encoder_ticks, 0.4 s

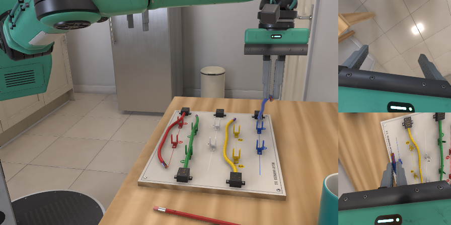R joints 3 106 -7 76 99 -95 -59, 418 -777 156, -11 -11 -99, -68 73 -1, 7. L joints 92 5 -65 93 94 -115 90, 496 -70 216, 0 0 -100, 0 100 0, 110. Torso joints 516. Camera -62 -1166 361, 49 79 -38, 84 -54 -4
2084,3259,1971,2910,3177,971,1379,7,3094,2104,1313,3109,3113,735,3067,110,516

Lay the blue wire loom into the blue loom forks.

2202,3222,1835,2902,3168,1012,1345,0,3094,2104,1313,3110,3113,735,3067,110,516
